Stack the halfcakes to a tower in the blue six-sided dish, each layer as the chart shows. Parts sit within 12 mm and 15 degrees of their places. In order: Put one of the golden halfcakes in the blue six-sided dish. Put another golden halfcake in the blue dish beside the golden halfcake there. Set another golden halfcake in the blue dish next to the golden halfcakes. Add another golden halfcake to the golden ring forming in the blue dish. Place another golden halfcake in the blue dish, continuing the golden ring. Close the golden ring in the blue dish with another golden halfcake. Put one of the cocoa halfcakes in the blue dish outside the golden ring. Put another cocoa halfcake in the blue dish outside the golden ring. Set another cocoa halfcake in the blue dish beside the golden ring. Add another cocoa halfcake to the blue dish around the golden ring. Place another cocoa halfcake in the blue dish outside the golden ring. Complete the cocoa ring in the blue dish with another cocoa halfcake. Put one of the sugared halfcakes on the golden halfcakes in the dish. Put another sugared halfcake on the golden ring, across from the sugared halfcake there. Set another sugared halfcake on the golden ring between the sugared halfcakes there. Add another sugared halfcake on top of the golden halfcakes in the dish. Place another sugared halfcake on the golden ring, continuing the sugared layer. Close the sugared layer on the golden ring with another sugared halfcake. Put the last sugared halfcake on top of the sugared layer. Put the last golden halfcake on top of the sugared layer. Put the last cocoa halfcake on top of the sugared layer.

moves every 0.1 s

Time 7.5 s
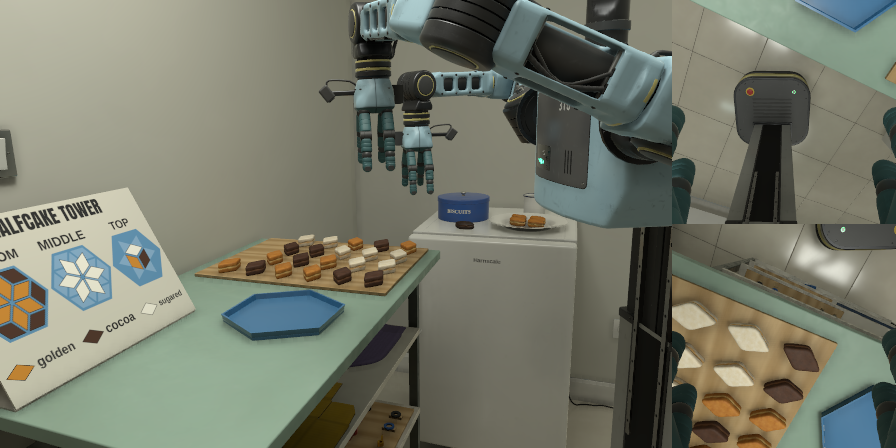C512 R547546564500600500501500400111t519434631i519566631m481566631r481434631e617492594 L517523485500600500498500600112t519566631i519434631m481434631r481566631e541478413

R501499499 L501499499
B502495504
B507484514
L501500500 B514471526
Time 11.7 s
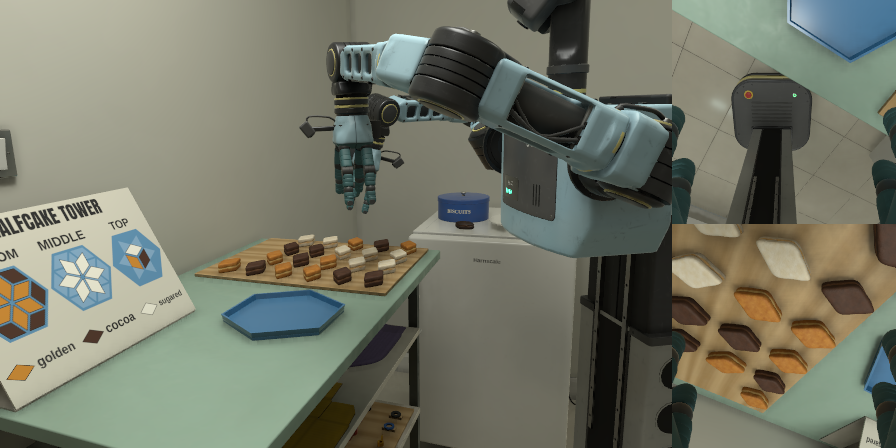C512 R507554582463592512510517402111t519434631i519566631m481566631r481434631e596506609 L508538491500600500488500599112t519566631i519434631m481434631r481566631e539493421

R420436536522489550500e506494498
R421417534527484553500e506494498
R428400526534478555500e507492497
R441388514541473554500e507493497
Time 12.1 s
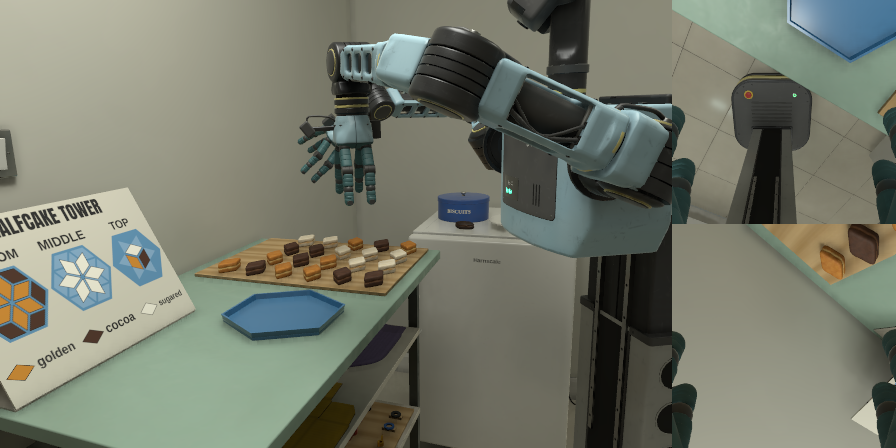C512 R481527595418552524508553415111t519434631i519566631m481566631r481434631e597504608 L508538491500600500488500599112t519566631i519434631m481434631r481566631e539493421

R457384498548468552500e507494497
R475389480555465547500e507494497
R491405463561463540500e506494497
R504430451567462532500e504494497
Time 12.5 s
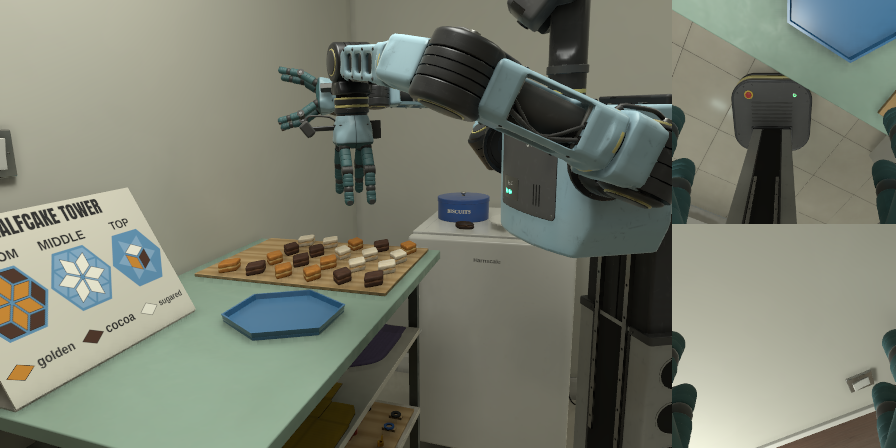C512 R471491589400496502496593464111t519434631i519566631m481566631r481434631e600501607 L508538491500600500488500599112t519566631i519434631m481434631r481566631e539493421

R512460446570463522500
R517493450572465512500e501497499
R519522461570468501500e498497499
R518544479567474490500e496496499
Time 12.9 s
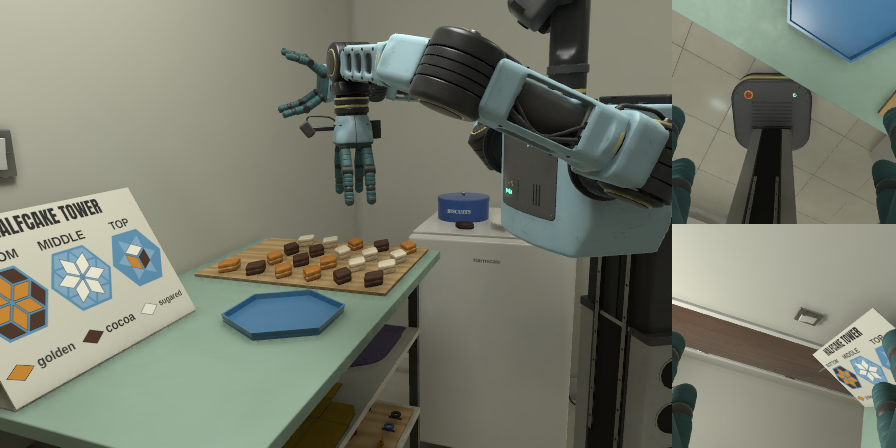C512 R475488572408502461486591538111t519434631i519566631m481566631r481434631e601498606 L508538491500600500488500599112t519566631i519434631m481434631r481566631e539493421

R517557501563482481500e493494499
R516562524558491474500e491492498
R516556544552500471500e490491498
R516546558546508471500e490491498
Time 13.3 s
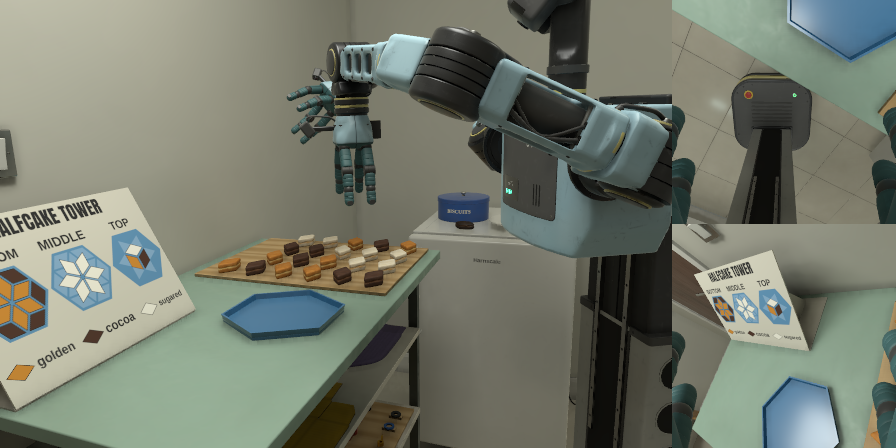C512 R480509579421552468501553584111t519434631i519566631m481566631r481434631e599496605 L508538491500600500488500599112t519566631i519434631m481434631r481566631e539493421

R517533565540514474500e490492498
R518521565535518478500e491492498
R518510560529519482500e492493498
R517502551524518486500e492494498
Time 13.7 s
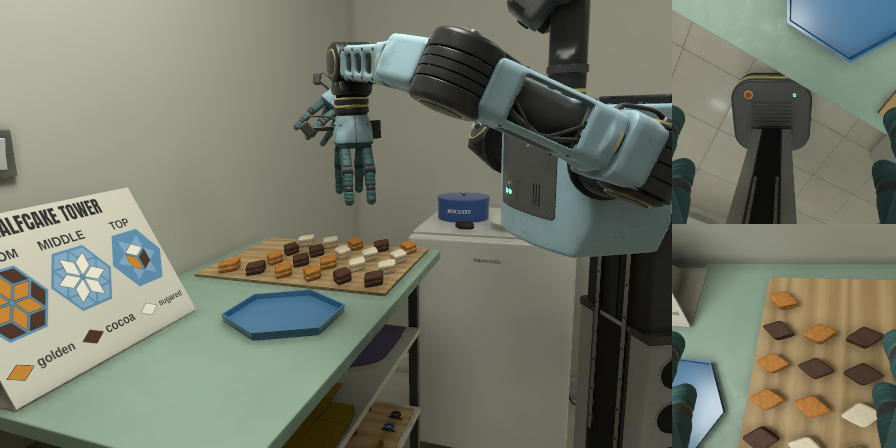C512 R486517601435576506527516595111t519434631i519566631m481566631r481434631e597494605 L508538491500600500488500599112t519566631i519434631m481434631r481566631e539493421

R515498539518515490500e493495498
R511497526512511494500e495497499
R507497514507506497500e496498499
hold
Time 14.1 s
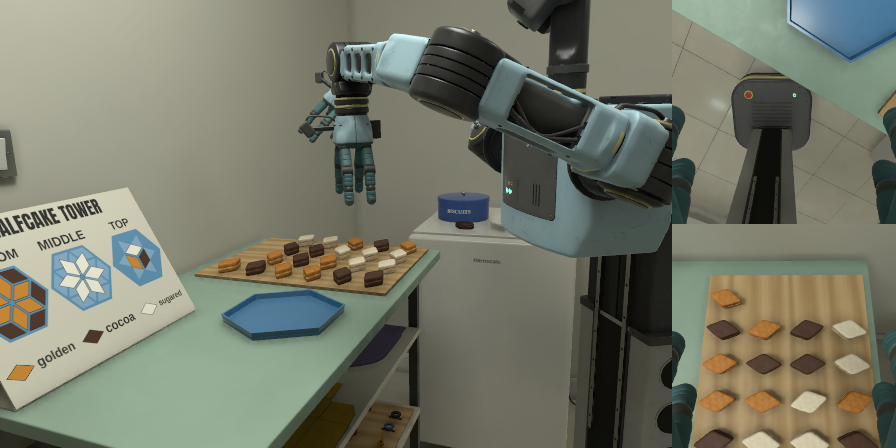C512 R490516610443579523539501592111t519434631i519566631m481566631r481434631e595493605 L508538491500600500488500599112t519566631i519434631m481434631r481566631e539493421

hold
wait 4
R502499498
R503499497
hold
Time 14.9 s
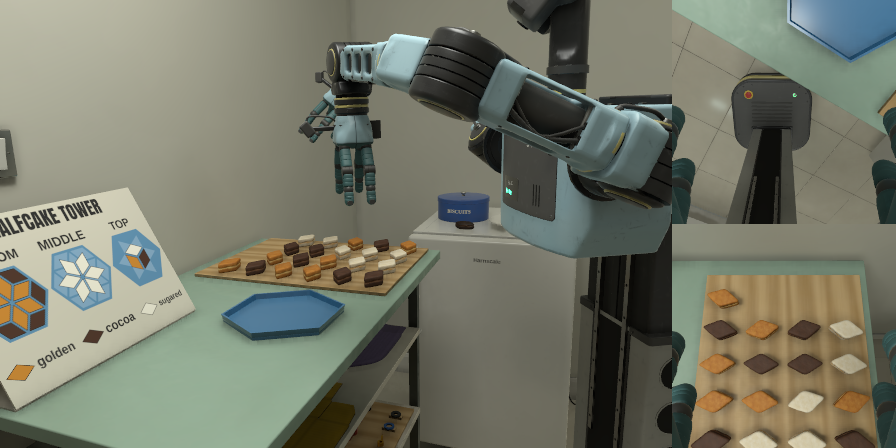C512 R490516610443579524539500592111t519434631i519566631m481566631r481434631e595493604 L508538491500600500488500599112t519566631i519434631m481434631r481566631e539493421

hold
hold
hold
Re494510505
Re488525512
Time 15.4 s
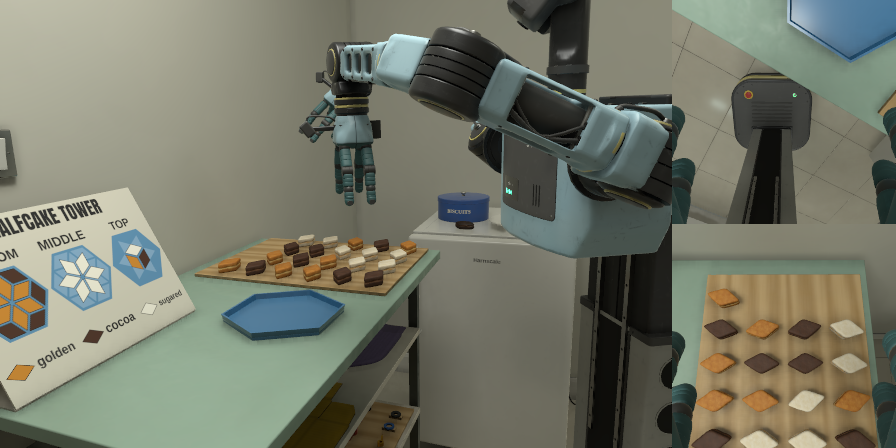C512 R490516610443579524539500592111t519434631i519566631m481566631r481434631e595493605 L508538491500600500488500599112t519566631i519434631m481434631r481566631e539493421

Re481538516
R501499500e478544516
Re475542512
Re476536508
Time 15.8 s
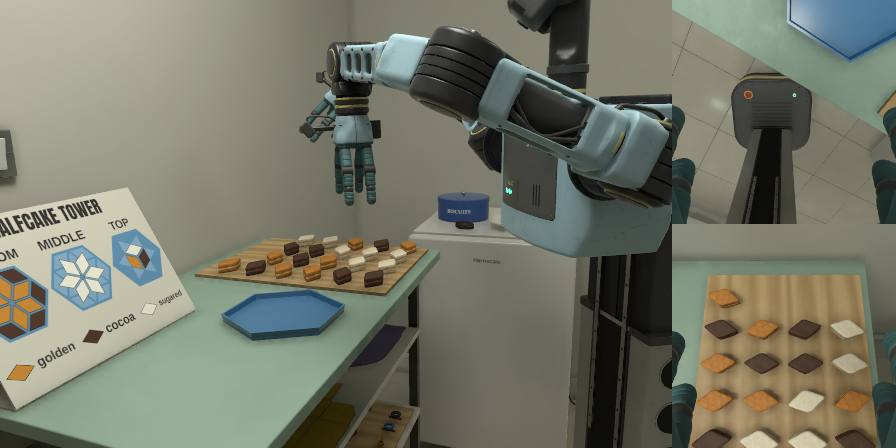C512 R490516610443579523539501592111t519434631i519566631m481566631r481434631e590506610 L508538491500600500488500599112t519566631i519434631m481434631r481566631e539493421

Re478530505
Re481524503
Re484519502
Re486517502
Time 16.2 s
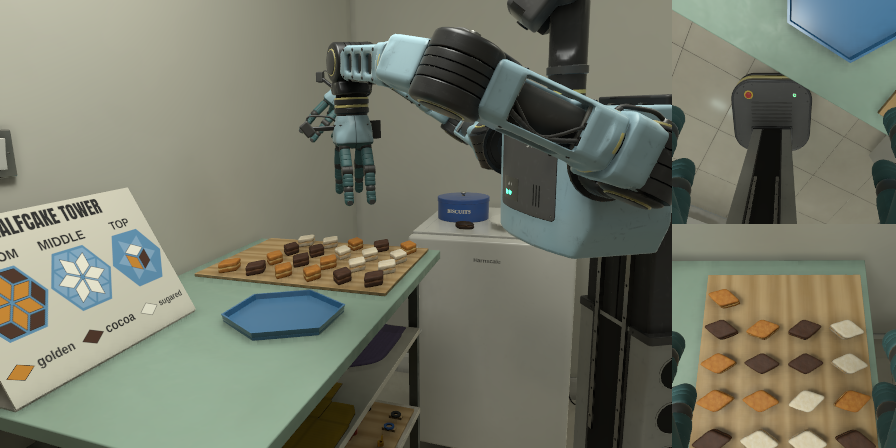C512 R490516610443579524539501592111t519434631i519566631m481566631r481434631e584515611 L508538491500600500488500599112t519566631i519434631m481434631r481566631e539493421

hold
R500499498t500508500i500492500m500492500r500508500e488509501 L502499498
R494499496t500512500i500488500m500488500r500512500 L502499495
R487500495500501500500t500511500i500489500m500489500r500511500 L503499491
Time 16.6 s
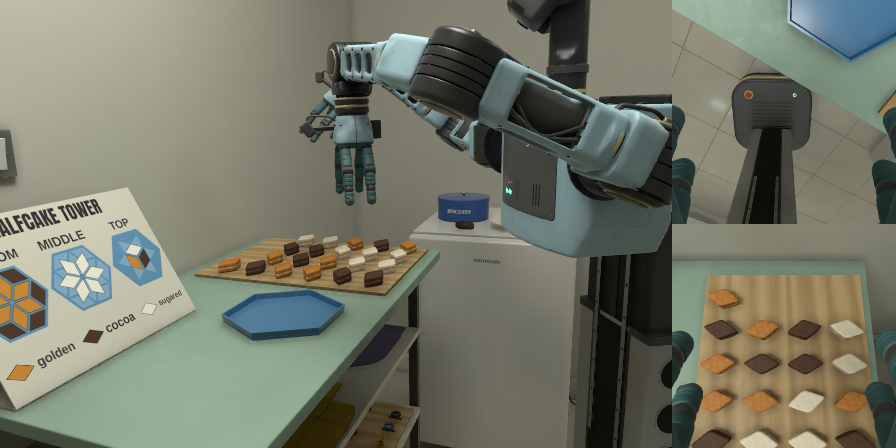C512 R490516610443579524539500592101t519442632i519559632m481559632r481441632e581518611 L508538491500600500488500599112t519566631i519434631m481434631r481566631e539493420

R479504493t500509500i500490500m500490500r500510500 L505500485
R473507491501502499500i500492501m500492501r500508501 L507500479
R468511490t500500499i500500499m500500499r500500499 L509500471
R464515489500503500500t500505500i500493500m500493500r500507500 L510499465
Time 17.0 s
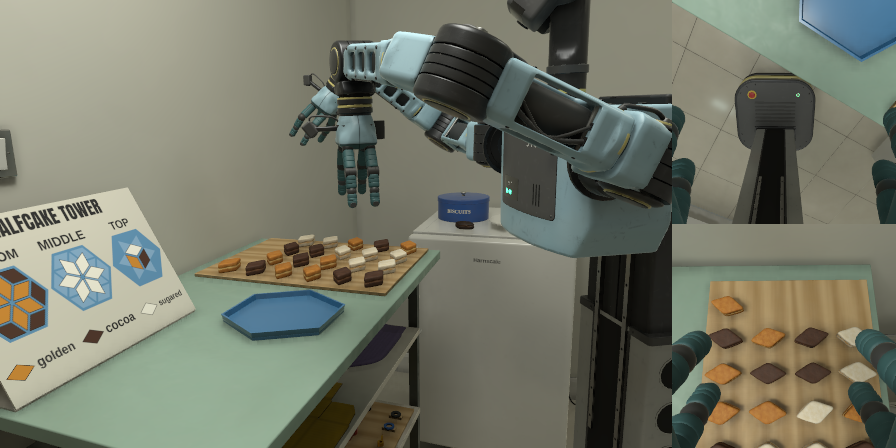C512 R482518608444579525540500592084t519450631i519550632m481550632r481450632e573518610 L510538485500600500488500599112t519566631i519434631m481434631r481566631e539493414

R461519489500503500500t500517500i500475499m500475499r500525499 L512499459
R460523488500504500500t500502500i500498500m500498500r500502500 L514499454
R459526488500504500500t500495499i500506499m500506499r500494499 L515499450
R459528488500504501500 L516500446
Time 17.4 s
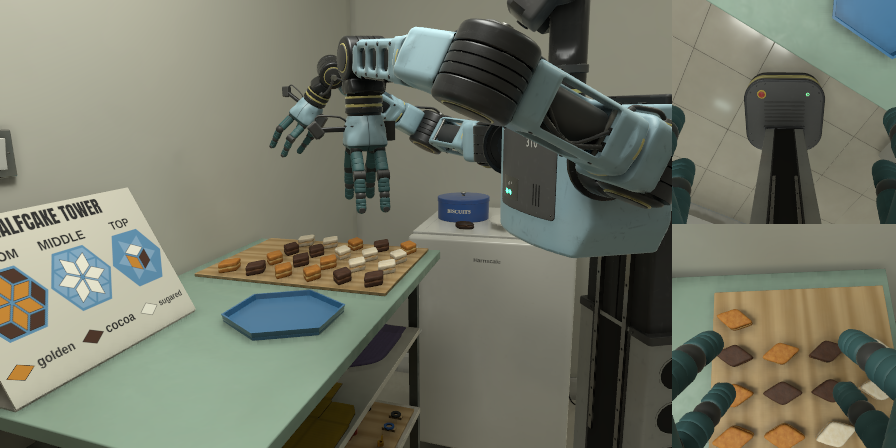C512 R468525605446580527544500590072t519455631i519543632m481543632r481457632e562519607 L513538471500600501488499599112t519566631i519434631m481434631r481566631e543494401

R460530489500504501500t500496500 L516500442
R462532489500504500500 L517500440e530508453
R463533490500504500500 L518499437e535509453
R464534490500504500500 L519499436e538511456
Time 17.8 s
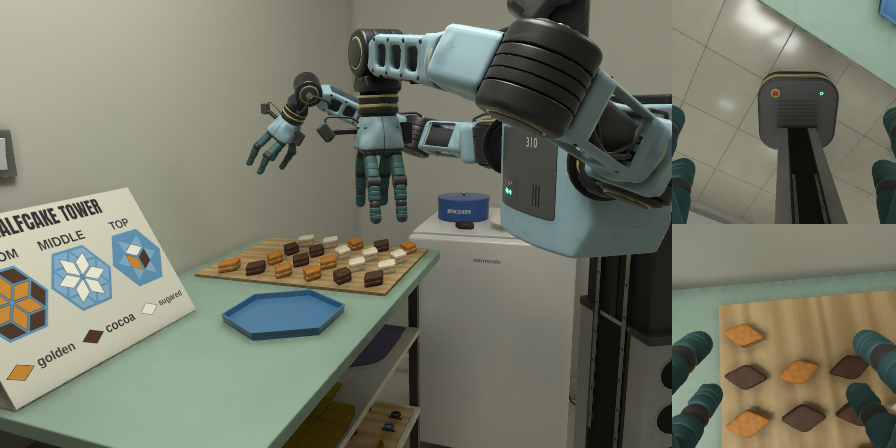C512 R455536602448580529548500588081t519450631i519548631m481548631r481452631e552522602 L517538452500600501488499599112t519566631i519434631m481434631r481566631e552496384

R465536490500505501500 L519499436e540514458
R466537490500505501500 L519499436e542516462
R467538491500504500500 L518499437
R468539491500504500500 L518500438
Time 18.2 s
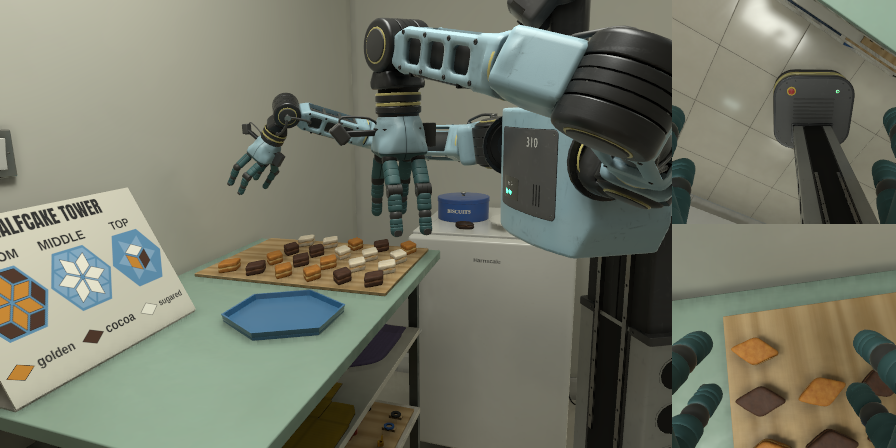C512 R443548600450581531552500585082t519450631i519548631m481549631r481452631e543525596 L522538431500600501488499599112t519566631i519434631m481434631r481566631e566502370

R470541492500504500500 L517500440
R472543492500504500500 L516500442
R475544493500504501500 L516499446
R478544494500503501500 L515499450
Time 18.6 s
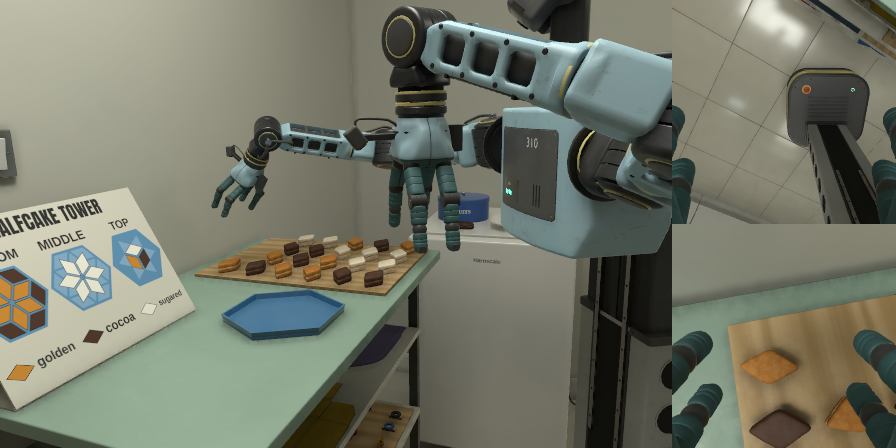C512 R433561598452581533556500583082t519451631i519549631m481549631r481452631e535528588 L526538412500600501488499599112t519566631i519434631m481434631r481566631e579508362

R482543496500503501500 L513499455
R486540497 L512499460
R490536498 L510499466
R494531498500501500500 L508500472
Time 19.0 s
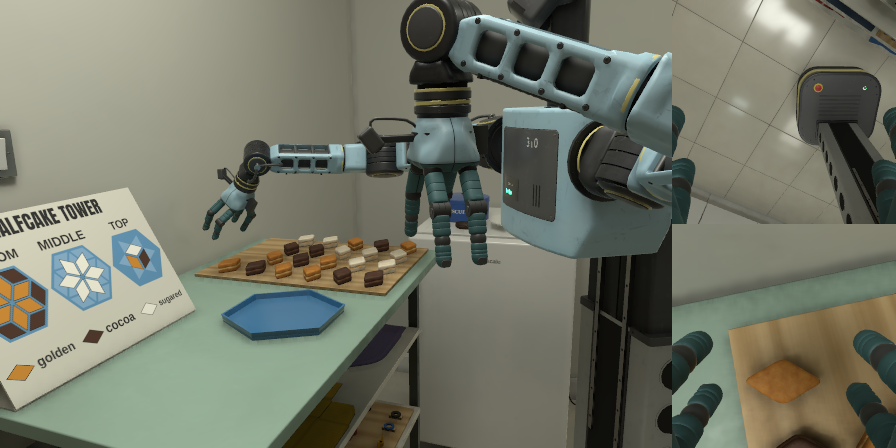C512 R427575597453581534558500581082t519451631i519549631m481549631r481452631e530532581 L530538398500600501488499599112t519566631i519434631m481434631r481566631e589513359

R497523499 L506500480
R499516500 L505500487
R500509500
L502499497
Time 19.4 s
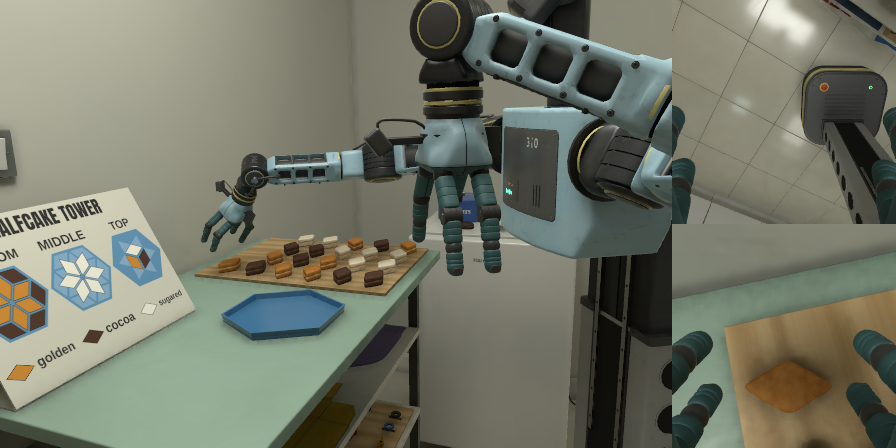C512 R426582596453581534559500581082t519451631i519549631m481549631r481452631e529534578 L531538393500600500488500599112t519566631i519434631m481434631r481566631e592514358

hold
hold
R502499500
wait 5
R501499501 L502499500
hold
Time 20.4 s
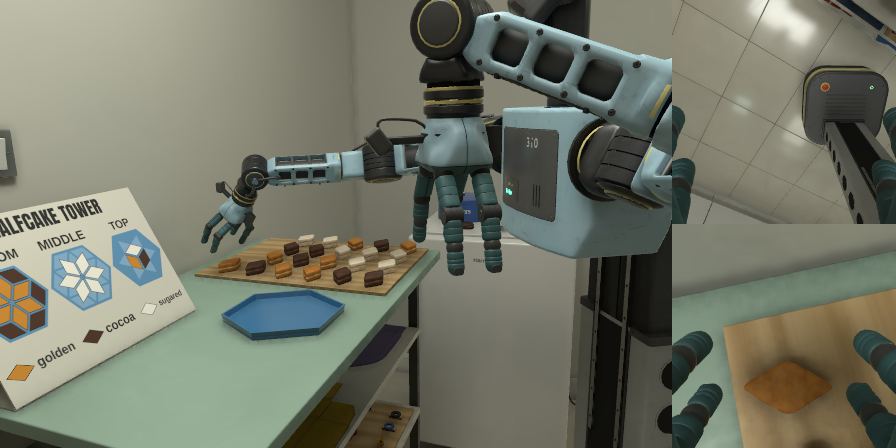C512 R426582597453581534559500581082t519451631i519549631m481549631r481452631e529534578 L531537392500600500488500599112t519566631i519434631m481434631r481566631e592514358

hold
L502500501
hold
hold
R502505503
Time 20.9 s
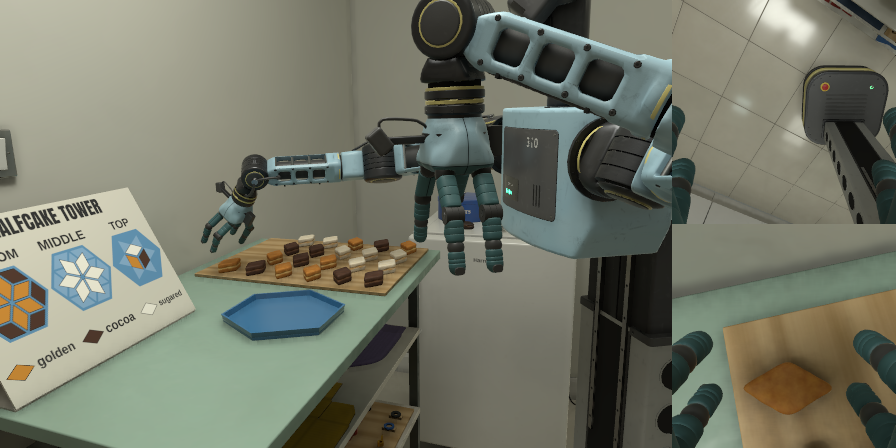C512 R426582597453581534559500581082t519451631i519549631m481549631r481452631e529534578 L531538393500600500488500599112t519566631i519434631m481434631r481566631e592514358

R501512504
R502522504
R502527502
R502527501
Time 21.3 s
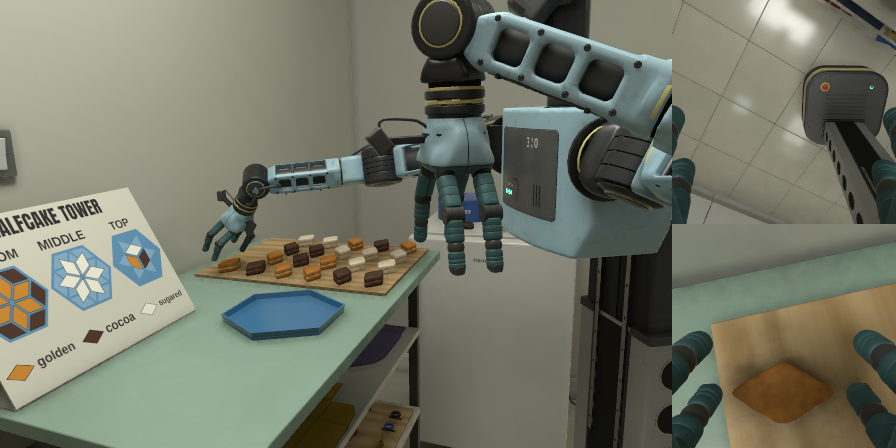C512 R426589598453581534559500581082t519451631i519549631m481549631r481452631e528536576 L531538393500600500488500599112t519566631i519434631m481434631r481566631e592514358

R501522500t500505500i500495500m500495500r500505500
R502515501
R502508500t500505500i500495500m500495500
Rt500502500i500496500m500496500r500504500
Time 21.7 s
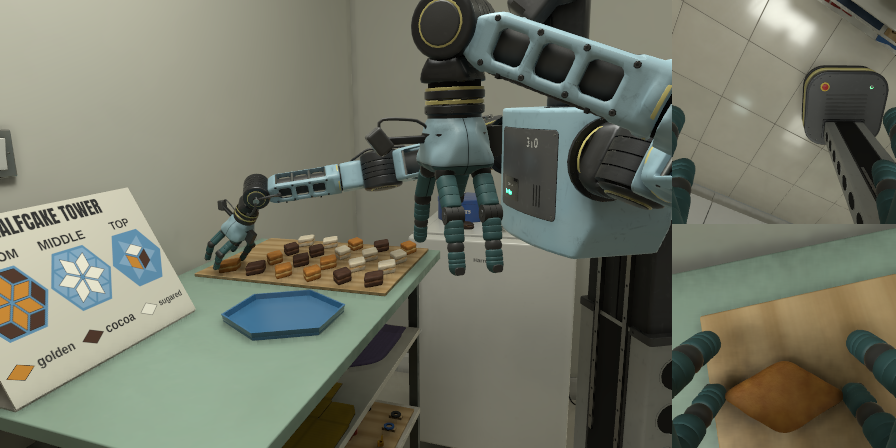C512 R426594598453581534559500581072t519456631i519544631m481545631r481455631e528538574 L531538393500600500488500599112t519566631i519434631m481434631r481566631e592514358

R502499500t500503500i500494500m500493500r500508500
R501491500i500494500 L501499500
R501483500t500501500i500501500m500498500r500502500
R501477500
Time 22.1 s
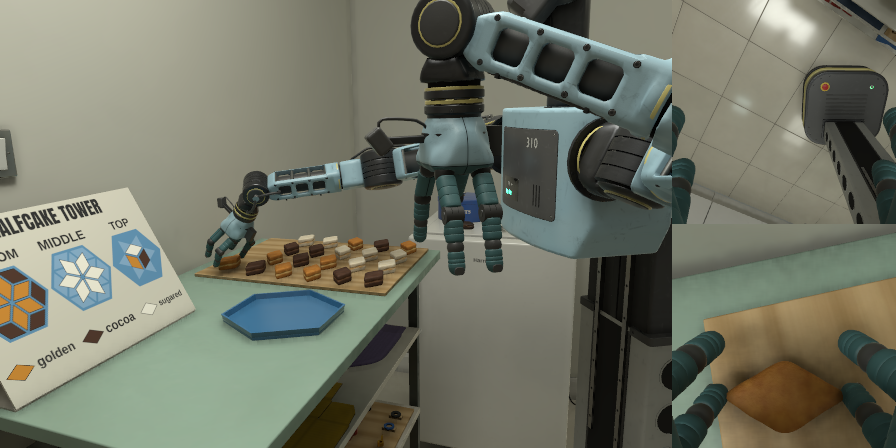C512 R425591598453581534559500581066t519458631i519540631m481545631r481455631e528538575 L531537393500600500488500599112t519566631i519434631m481434631r481566631e592514358

R502478500t500499500
R502484500m500497501r500503501
hold
Rm500496501
